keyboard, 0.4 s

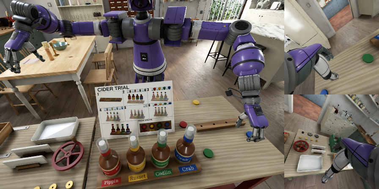R -518 233 537, 0 100 0, -36 0 -93, 96, tips 15 -12 123, 21 106 124, 4 106 125, -13 107 122. L 447 507 344, 0 100 -1, -17 1 99, 57, tips 15 -11 125, 24 -83 125, 6 -83 125, -10 -40 66. Base. Camera 643, -2 62 78, 100 4 0

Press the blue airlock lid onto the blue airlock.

L> d84 f51 w39 q9
